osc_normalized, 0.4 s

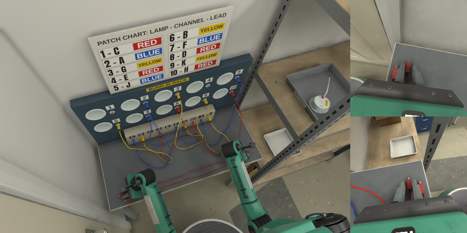R 504 -310 804, 0 -64 -77, -100 0 0, 20. L 501 377 802, 0 64 -77, 100 0 1, 20. Base. Camera 211 210 2031, 45 -16 -88, -32 -95 1

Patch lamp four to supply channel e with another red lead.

[0.000, 0.004, -0.034, 0.000, 0.000, 0.000, 0.64, -0.003, 0.001, -0.031, 0.000, 0.000, 0.000, 0.64, 0.000, 0.000, 0.000]
